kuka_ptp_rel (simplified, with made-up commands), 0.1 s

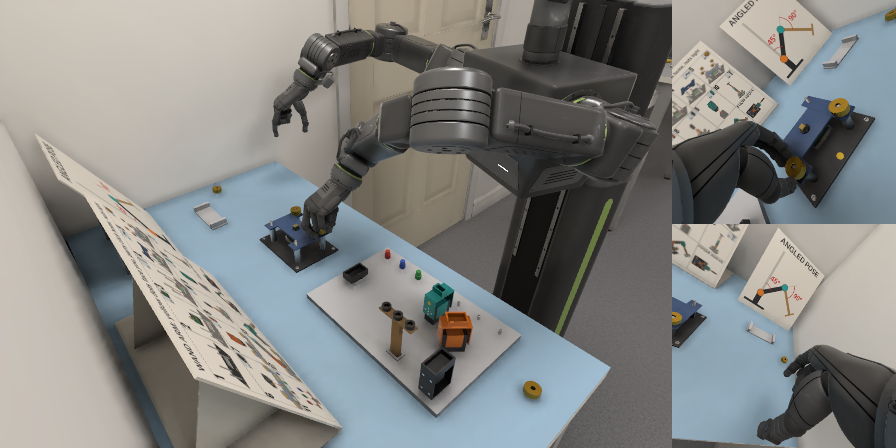R joints 118 83 -110 123 73 -67 43, 473 -339 151, 0 0 -100, 100 0 0, 42, tips 13 2 105, 12 76 106, 5 37 62, -8 34 56, -18 33 50. L joints 111 7 -120 109 64 -71 117, 479 -31 51, 0 0 -100, -99 -12 0, 19, tips 9 -26 103, 20 -57 106, 5 -57 105, -8 -34 55, -17 -33 50. Torso joints 567. Base. Camera 634 655 557, -21 -79 -57, -96 29 -4

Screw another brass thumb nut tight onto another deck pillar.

R: PTP_REL {A1 0.01, A2 -0.12, A3 0.01, A4 0.03, A5 -0.04, A6 -0.06, A7 0.13}
R: GRIP(42.2)
L: PTP_REL {A1 -0.05, A2 0.15, A3 0.00, A4 -0.26, A5 0.00, A6 0.17, A7 -0.34}
L: GRIP(28.1)
